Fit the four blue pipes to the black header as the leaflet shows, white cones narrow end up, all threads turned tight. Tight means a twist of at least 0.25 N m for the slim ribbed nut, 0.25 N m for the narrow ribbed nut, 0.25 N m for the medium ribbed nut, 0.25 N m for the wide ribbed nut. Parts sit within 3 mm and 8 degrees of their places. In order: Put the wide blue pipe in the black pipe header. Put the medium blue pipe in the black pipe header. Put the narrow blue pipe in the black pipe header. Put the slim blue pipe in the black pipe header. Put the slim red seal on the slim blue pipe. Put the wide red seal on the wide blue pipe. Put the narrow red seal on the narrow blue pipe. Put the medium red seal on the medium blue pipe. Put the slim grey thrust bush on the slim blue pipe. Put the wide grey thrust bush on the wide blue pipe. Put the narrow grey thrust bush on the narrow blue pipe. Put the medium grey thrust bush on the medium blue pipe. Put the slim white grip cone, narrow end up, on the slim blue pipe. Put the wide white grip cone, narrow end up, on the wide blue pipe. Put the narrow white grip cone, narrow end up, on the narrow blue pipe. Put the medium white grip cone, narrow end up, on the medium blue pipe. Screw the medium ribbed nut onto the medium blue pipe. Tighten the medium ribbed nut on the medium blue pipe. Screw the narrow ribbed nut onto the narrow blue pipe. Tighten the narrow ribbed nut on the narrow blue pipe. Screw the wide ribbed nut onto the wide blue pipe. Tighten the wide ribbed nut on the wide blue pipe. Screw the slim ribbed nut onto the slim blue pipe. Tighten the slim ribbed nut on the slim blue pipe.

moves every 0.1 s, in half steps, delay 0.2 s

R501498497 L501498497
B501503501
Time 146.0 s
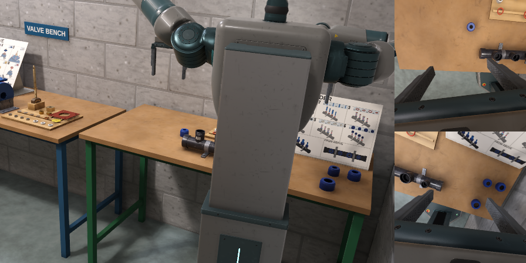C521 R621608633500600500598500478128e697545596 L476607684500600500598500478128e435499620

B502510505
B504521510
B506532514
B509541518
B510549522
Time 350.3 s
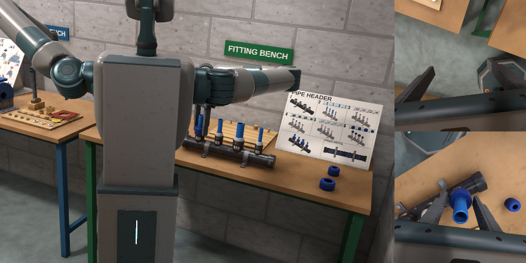C521 R516661660500600500450500586062e600589645 L345642682500600500600500507128e324534609

R500488498
R500474498500498500500
R500448498500490500500
R500418498500480500500
R500396498502472500500e500438500
R502386498500464500500
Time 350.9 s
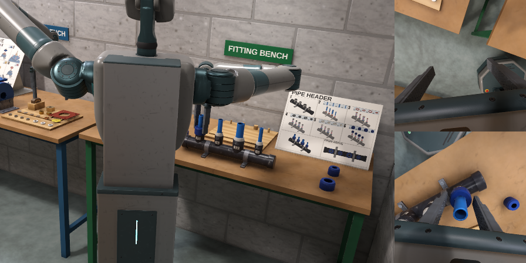C521 R516658660500600500449500586062e600588646 L345642682500600500600500507128e324534609

R516396497500460500500
R538416497500456500500
R572444495500452500500
R604470492500448500500
R628490490500446500500
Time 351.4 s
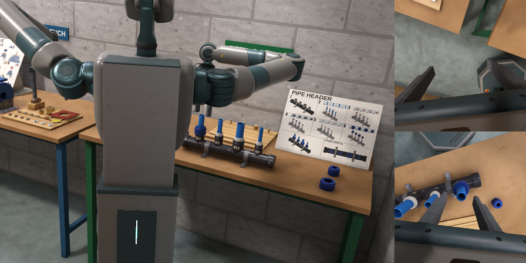C521 R518638660500600500430500571062e601577644 L345642682500600500600500507128e324535609

R639504485500444500500e585518375
R643514483500440498500
R645520481500438498500
R643524479500436498500
R643528477500434498500
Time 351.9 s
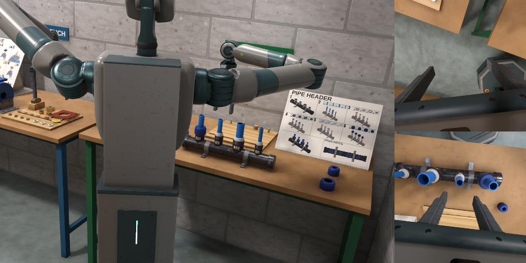C521 R542635659499600500409499541062e618579622 L345641682500600500600500507128e324534609

R641530475502434498500
R640532471502432498500
R638532470502432498500
R638534468500432498500
R638536468500430498500
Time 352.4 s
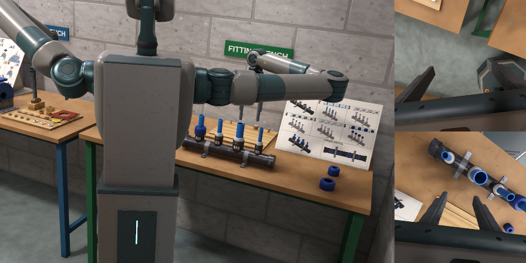C521 R570641655500600500400500497062e629583594 L345642682500600500600500507128e324534609

R636538464500430498500e510504397
R635540462500432498500e505504403
R633540460502432498500e501504412
R633540458502434500500e498504420
R631542456500434500500e497500428
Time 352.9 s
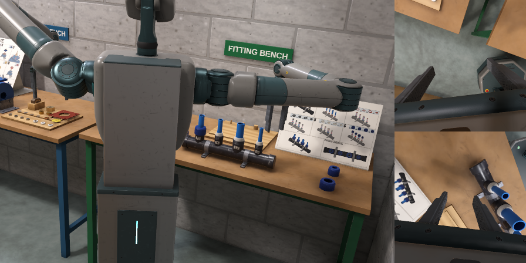C521 R598649649500600500412500452062e632584571 L345642682500600500600500507128e324535609

R631544452500436498500e495500436
R629544450500438498500e494500444
R628546448502440498500e494500450
R626546446502442498500e495502458
R624546442502446498500
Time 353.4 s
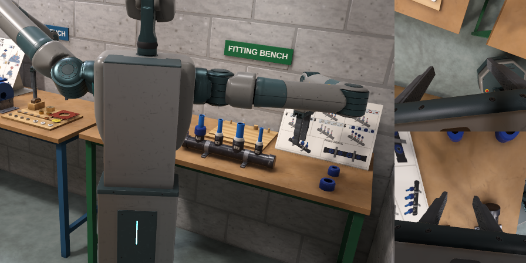C521 R625658641499600500442499419062e632584556 L345642682500600500600500507128e324534609

R620546441500448498500
R606542444500452498500
R590536449500456498500
R567526459500460498500
R546518468500464498500
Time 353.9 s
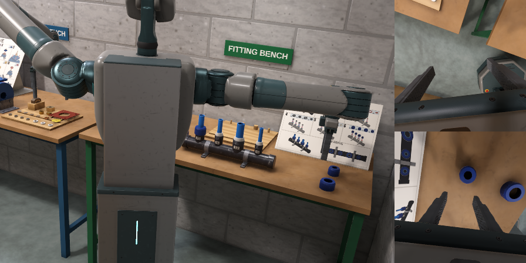C521 R651668630499600500479500402062e630584548 L345642682500600500600500507128e324534609

R525510482500472498500
R511502491
hold
R500498498
Re502508498
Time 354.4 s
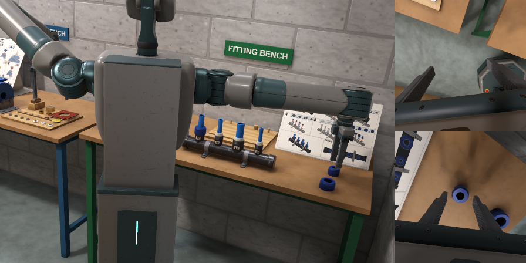C521 R659672625499600500499500400062e630584547 L345642682500600500600500507128e324534609

hold
hold
hold
hold
hold
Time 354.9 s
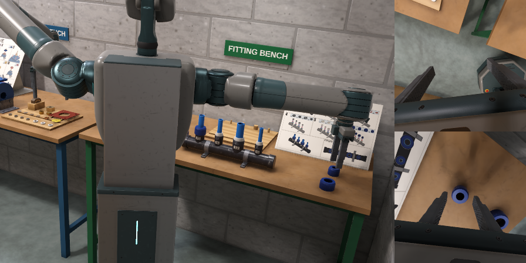C521 R659672625500600500500500400062e630585547 L345642682500600500600500507128e324534609

hold
R498496498
R496496500
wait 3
R498510496
R498522496
R498536496
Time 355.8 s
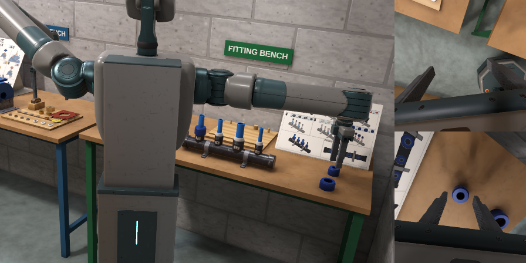C521 R659671625500600500499500400062e630585547 L345642682500600500600500507128e324534609

R500542498
R500542498
R500534498
R498524498
R498514498
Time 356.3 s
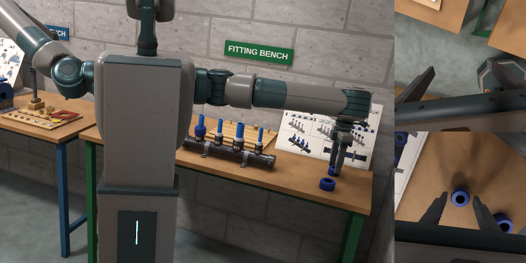C521 R659678625500600499500499400062e631585549 L345642682500600500600500507128e324534609

hold
hold
hold
R498498498502500500460
R498498498502500500460
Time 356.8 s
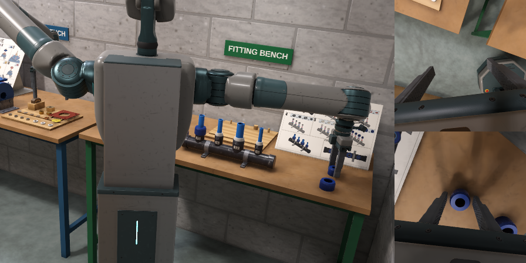C521 R659682625500600500499500400062e631585550 L345642682500600500600500507128e324534609

R498498498500500500460
R498498498500500500490
R498498498500500500490
R500498498500500500490
hold
hold
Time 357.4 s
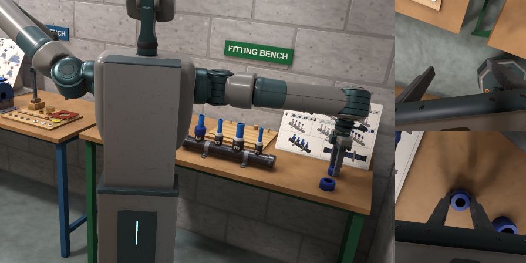C521 R659682625500600500500500400044e631585550 L345642682500600500600500507128e324534609

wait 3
R498486500
R496470500500498500500
R488440501500486500500e497500482
R476416502500474500500e496500474
R454398507502462500500
R433392513500454500500
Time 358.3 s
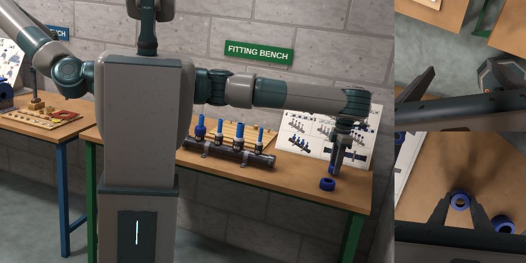C521 R658678625500600500501500400044e631585549 L346642682500600500600500507128e324534609

R411396517500446500500
R397406520500440500500
R385416523500436500500e500496502
R380426525498432500500e505504516
R374434526498428500500
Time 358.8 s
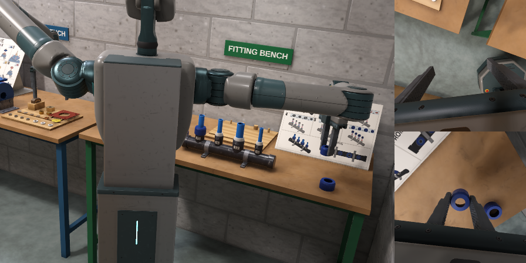C521 R645658628500600501533500405044e629583544 L345642682500600500600500507128e324534609

R372440528498426502500
R370446528500422502500
R368450528500420502500
R366454526500418502500e511508569
R364458526500418500500
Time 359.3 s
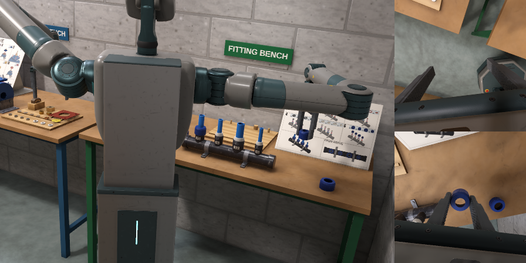C521 R621645633501600500574500432044e630583549 L345642682500600500600500507128e324534610

R364462528498418500500
R364464528498418500500
R364468528498418502500
R362470529500418502500
R362474529500420502500
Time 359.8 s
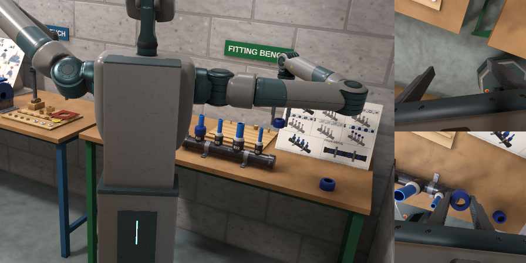C521 R591636640501600500599499489044e632583569 L345642682500600500600500507128e324534609

R362478529500422502500
R362484529500424500500
R360488529500426502500e460488657
R362494529500430502500
R368500526500434502500
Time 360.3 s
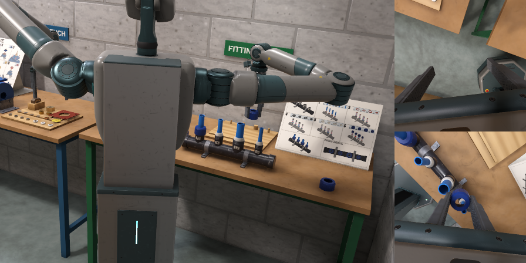C521 R566632645501600500593499538044e630582592 L345642682500600500600500507128e324534609

R385510523500440500500
R407520517500444500500
R439524511500450500500
R464524505500458502500
R484516501500472502500
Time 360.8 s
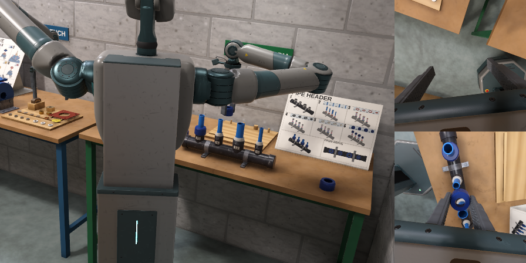C521 R541633650501600500566499575044e619581620 L345642682500600500600500507128e324534609

hold
hold
hold
R500498500
hold
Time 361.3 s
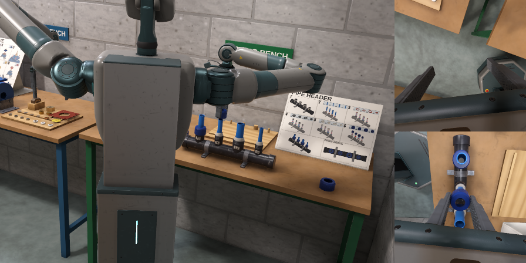C521 R537637651500600500551500586044e616583625 L345642682500600500600500507128e324534609

R500504498
R500516498
R500530498
R500542498
R500544498
R500536498e502510498
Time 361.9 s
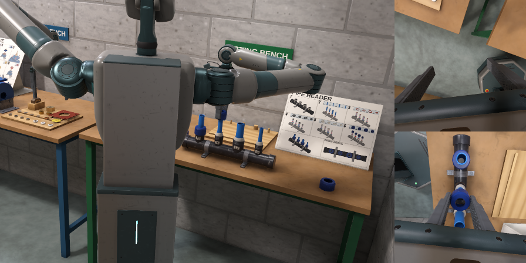C521 R537639651500600500551500586044e616584625 L345642682500600500600500507128e324534609

R500528498
R500522498
R500526498
R500536498
R500544498
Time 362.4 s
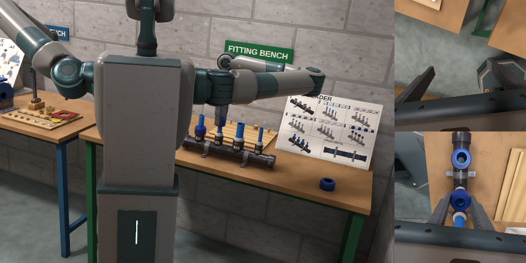C521 R537646651500600500551500586044e617587625 L345642682500600500600500507128e324535609

R500546498
R500544498
R502536498
R502528498
R500518498
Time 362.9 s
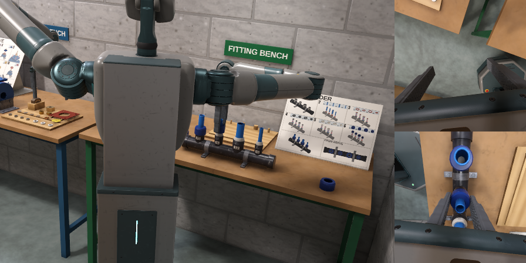C521 R536654651500600500551500586044e617590624 L345642682500600500600500507128e324535609

R500512498
hold
hold
hold
R498500498500546500500
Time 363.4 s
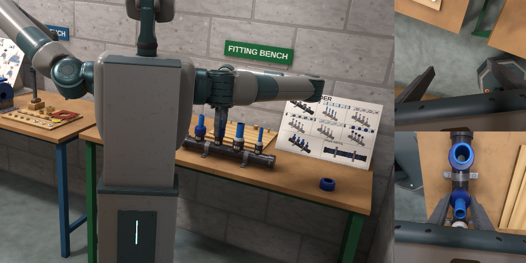C521 R537658651500600500551500586045e617592624 L345642682500600500600500507128e324535609

R498500498500592500500
R498500498500630500500e498500504
R498500498500646500500
R498500498500650500500
R498500498500652500500
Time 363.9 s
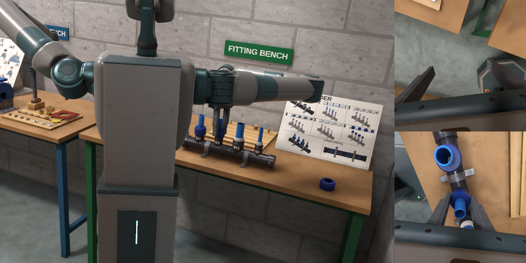C521 R537658651500600500579500562044e617593624 L345642682500600500600500507128e324535609

R498500498500654502500
R498500498500654502500e496500502
R498500498500654502500
R498500498500652502500
R498500498500654502500
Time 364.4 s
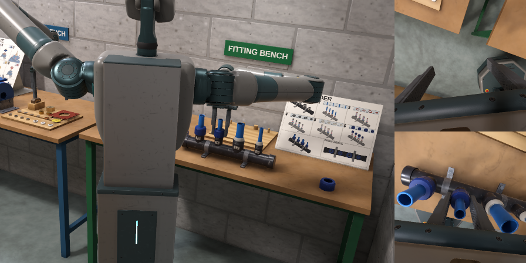C521 R537659651500600500593500463044e617593624 L345642682500600500600500507128e324535609

R498500498500654502500
R498500498500652502500e498504500
R498500498502652502500
R498500500502652502500
R498500500502652502500
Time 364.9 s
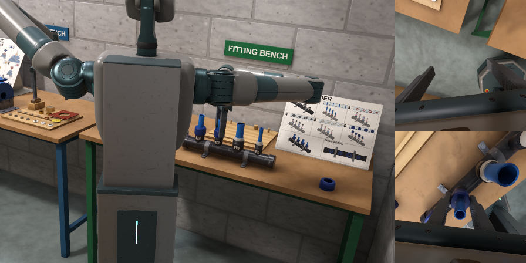C521 R537659651500600500514500401044e617594624 L345642682500600500600500507128e324535609

R498500500502652502500e496500502
R498500500502652500500
R498500500502652500500
R498500500502654500500
R498500500502654500500
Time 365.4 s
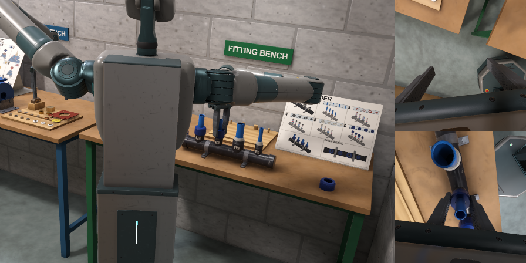C521 R537659651500600500421500438044e617594623 L345642682500600500600500507128e324534609

R498500500502652500500e500502502
R498500500502652500500
R498500500502652500500
R498500500502652500500
R498500500502652500500e496506504
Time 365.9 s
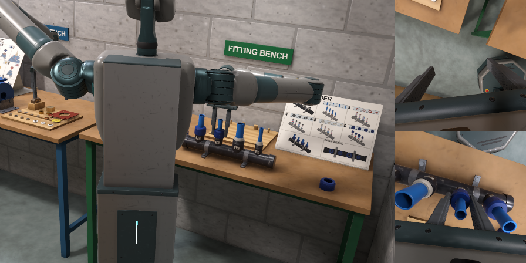C521 R537659651500600500407500538044e617595623 L345642682500600500600500507128e324534609

R498500500500650500500
R498500500500620500500
R498500500500574500500
hold
hold
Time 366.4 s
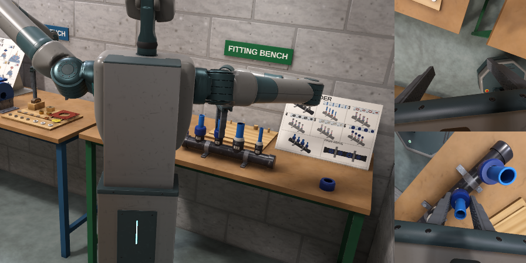C521 R537659651500600500483500599044e617596623 L345642682500600500600500507128e324534609

hold
hold
R498500498500500500513
hold
hold
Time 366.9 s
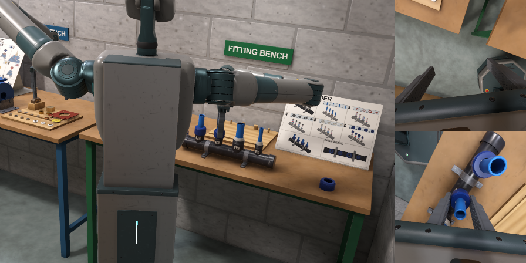C521 R537659651500600500498500600047e617596623 L345642682500600500600500507128e324534609

hold
R502498498500486500500
R502496498500444500500e500492502
R500496500500400500500
R500496498502368500500
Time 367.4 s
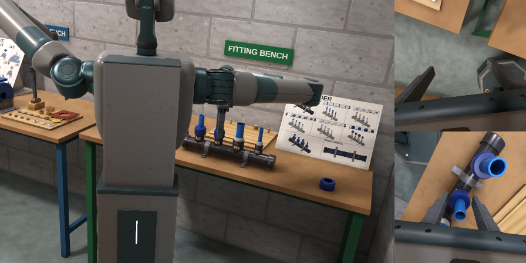C521 R536659651500600500496500600057e617597623 L345642682500600500600500507128e324534609

R500498498502354500500
R500498498502348500500
R502498498500348500500e498494502
R500498498500348498500
R500498498500348498500
